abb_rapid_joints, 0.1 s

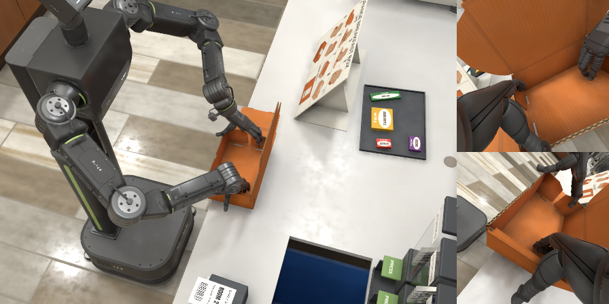R joints 63 33 -83 81 81 -63 -39, 519 -116 918, -2 -30 -96, 11 95 -30, 81, tips 12 -10 103, 18 89 104, 4 87 105, -10 90 102, -24 88 86. L joints 46 41 -71 114 29 -71 83, 479 84 948, -8 -27 -96, -99 -11 11, 81, tips 15 31 88, 18 -110 90, 3 -111 91, -12 -111 87, -26 -105 70. Torso joints 840. Base. Camera 789 -848 2323, -20 53 -83, 95 30 -3
T_ROB_R: MoveAbsJ [63.5,33.0,-83.1,81.2,81.0,-62.6,-39.2], vmax, fine, tool0;
T_ROB_R: g_MoveTo 80.6;
T_ROB_R: Set_thumb [12.3,-10.4,103.2];
T_ROB_R: Set_index [17.8,88.7,104.4];
T_ROB_R: Set_middle [4.1,86.9,105.1];
T_ROB_R: Set_ring [-10.2,90.1,101.7];
T_ROB_R: Set_little [-23.7,87.7,85.9];
T_ROB_L: MoveAbsJ [45.9,40.8,-71.0,113.7,28.8,-71.4,83.1], vmax, fine, tool0;
T_ROB_L: g_MoveTo 80.6;
T_ROB_L: Set_thumb [15.2,31.4,88.1];
T_ROB_L: Set_index [17.6,-109.9,89.7];
T_ROB_L: Set_middle [3.3,-110.7,91.2];
T_ROB_L: Set_ring [-12.0,-111.1,87.3];
T_ROB_L: Set_little [-25.7,-105.0,70.1];
Set_torso [840.5];
Set_base [0.0,0.0,0.0];

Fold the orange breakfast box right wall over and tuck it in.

T_ROB_R: MoveAbsJ [63.4,32.3,-83.8,80.1,80.3,-63.1,-38.9], vmax, fine, tool0;
T_ROB_R: Set_thumb [12.2,-10.2,103.6];
T_ROB_R: Set_index [17.6,88.4,104.7];
T_ROB_R: Set_middle [1.1,95.9,105.1];
T_ROB_R: Set_ring [-10.1,90.3,101.7];
T_ROB_R: Set_little [-23.2,88.1,85.5];
T_ROB_L: MoveAbsJ [46.8,41.5,-69.9,116.2,28.9,-73.2,83.6], vmax, fine, tool0;
T_ROB_L: Set_thumb [12.8,28.6,90.1];
T_ROB_L: Set_index [18.1,-110.4,89.7];
T_ROB_L: Set_middle [-8.6,-112.8,87.1];
T_ROB_L: Set_ring [9.1,-99.2,91.0];
T_ROB_L: Set_little [-25.5,-105.8,68.9];
Set_base [-0.1,0.0,0.0];
